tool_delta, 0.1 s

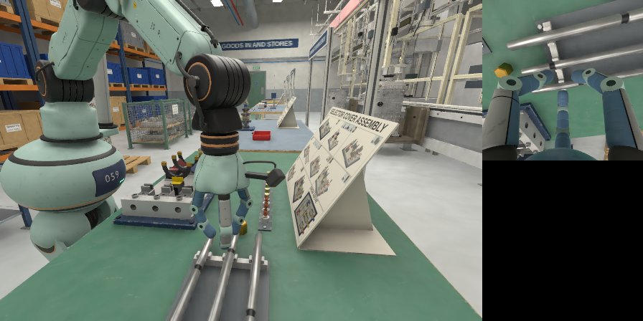R -35 239 343, 0 100 -1, -77 -1 -64, 30, tips 0 -24 146, 20 12 146, -20 12 146. Base. Camera 1120, 0 29 96, 100 2 0

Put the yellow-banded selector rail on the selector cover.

R500500500500500500499t500501500i500500500m500500500 B490471500
